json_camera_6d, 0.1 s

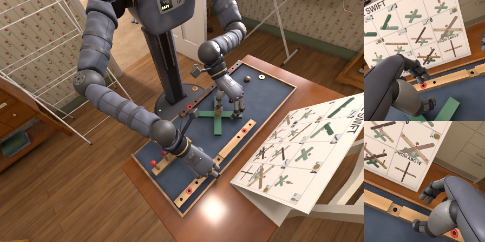R 95 149 570, 36 35 87, 66 56 -50, 40, tips 15 19 125, 23 74 126, 6 74 125, -10 40 66, -22 39 60. L 169 -33 609, 5 75 66, -77 -40 50, 36, tips 15 -21 124, 24 -72 125, 7 -72 125, -10 -40 66, -21 -39 59. Base. Camera 659, -14 -51 -85
{"right": {"position": [0.095, 0.149, 0.570], "rotation": [0.662, -0.749, 0.030, 0.659, 0.563, -0.499], "gripper": 0.040, "thumb": [0.015, 0.019, 0.125], "index": [0.023, 0.074, 0.126], "middle": [0.006, 0.074, 0.125], "ring": [-0.010, 0.040, 0.066], "little": [-0.022, 0.039, 0.060]}, "left": {"position": [0.169, -0.033, 0.609], "rotation": [-0.640, 0.533, -0.553, -0.767, -0.399, 0.502], "gripper": 0.036, "thumb": [0.015, -0.021, 0.124], "index": [0.024, -0.072, 0.125], "middle": [0.007, -0.072, 0.125], "ring": [-0.010, -0.040, 0.066], "little": [-0.021, -0.039, 0.059]}, "base": [0.000, 0.000, 0.000]}

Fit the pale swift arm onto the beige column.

{"right": {"position": [0.101, 0.158, 0.583], "rotation": [0.636, -0.771, 0.000, 0.683, 0.563, -0.466], "gripper": 0.040, "thumb": [0.015, 0.019, 0.125], "index": [0.023, 0.074, 0.126], "middle": [0.006, 0.074, 0.125], "ring": [-0.010, 0.041, 0.066], "little": [-0.021, 0.039, 0.060]}, "left": {"position": [0.178, -0.008, 0.601], "rotation": [-0.666, 0.511, -0.543, -0.745, -0.420, 0.518], "gripper": 0.036, "thumb": [0.015, -0.021, 0.124], "index": [0.023, -0.072, 0.125], "middle": [0.007, -0.072, 0.125], "ring": [-0.010, -0.040, 0.067], "little": [-0.021, -0.039, 0.059]}, "base": [0.000, 0.000, 0.000]}
